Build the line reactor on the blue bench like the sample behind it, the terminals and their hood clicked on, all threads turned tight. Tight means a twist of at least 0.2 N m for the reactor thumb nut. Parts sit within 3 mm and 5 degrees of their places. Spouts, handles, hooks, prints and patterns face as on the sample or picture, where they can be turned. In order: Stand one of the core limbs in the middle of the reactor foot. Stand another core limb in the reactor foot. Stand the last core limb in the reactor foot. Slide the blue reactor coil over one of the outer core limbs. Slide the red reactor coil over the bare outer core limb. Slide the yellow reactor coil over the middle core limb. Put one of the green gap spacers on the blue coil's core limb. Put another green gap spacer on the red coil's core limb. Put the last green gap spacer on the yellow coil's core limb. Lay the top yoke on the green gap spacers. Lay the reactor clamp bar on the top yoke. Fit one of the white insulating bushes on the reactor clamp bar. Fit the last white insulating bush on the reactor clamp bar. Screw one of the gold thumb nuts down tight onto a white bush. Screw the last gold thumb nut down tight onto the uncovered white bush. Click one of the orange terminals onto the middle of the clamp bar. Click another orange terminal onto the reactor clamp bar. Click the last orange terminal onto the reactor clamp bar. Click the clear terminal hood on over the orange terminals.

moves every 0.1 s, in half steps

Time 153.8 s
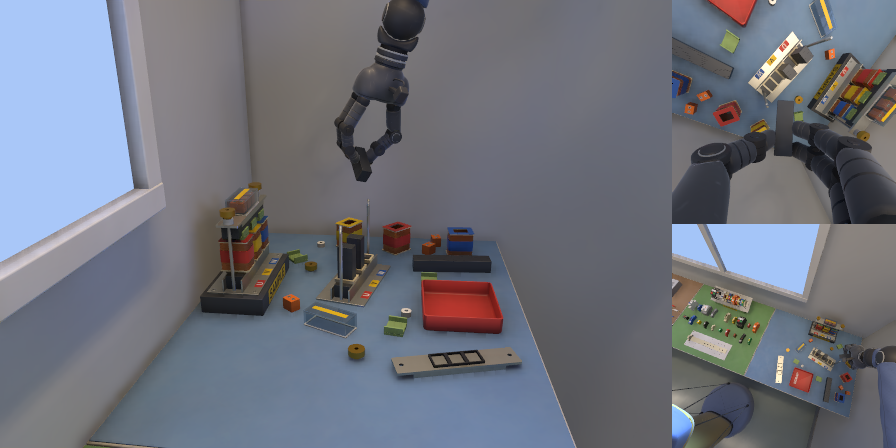C520 R513559515470595508411475462016t500480675i515518677m485518678e645452501

R541500483520480518500
R542506480520478518500
R542512480522478517500
R539518479522478517500
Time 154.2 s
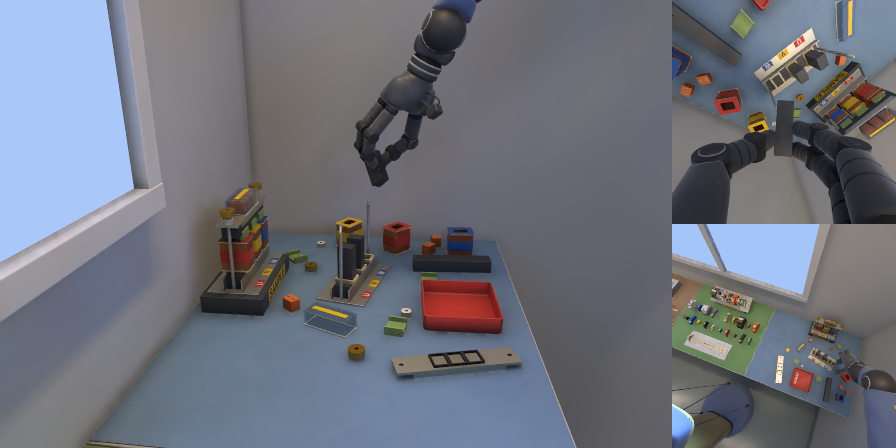C520 R520560512458589517420473446016t500480675i515518677m485518678e664458501

R538524478522478517500
R536528479522478517500e578524486
R536534479520478518500e574524484
R533538478520478518500e563518484
